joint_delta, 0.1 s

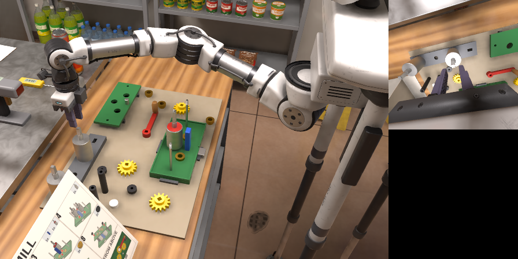R joints 23 103 -91 61 -78 95 39, 878 91 190, -1 0 -100, -1 -100 0, 28. Torso joints 676. Base. Camera 372 836 938, 14 -72 -68, -98 -22 3

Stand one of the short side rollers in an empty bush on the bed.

R502498499506498496504500
